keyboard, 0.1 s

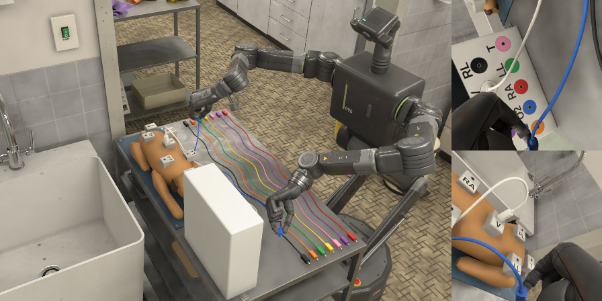R -70 978 1497, -20 93 30, -96 -13 -24, 0, tips 15 37 124, 16 59 125, 7 45 63, -10 42 56, -22 41 51. L 201 1041 999, 1 46 -89, 98 -19 -9, 1, tips 15 -35 124, 16 -57 126, 7 -45 63, -10 -42 56, -22 -42 51. Base. Camera 1141, 2 60 80, 100 -4 0

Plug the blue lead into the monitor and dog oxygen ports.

R> d5 r8 s20 k4 e1 l1 L> a9 r1 w1 e4 l1 x1
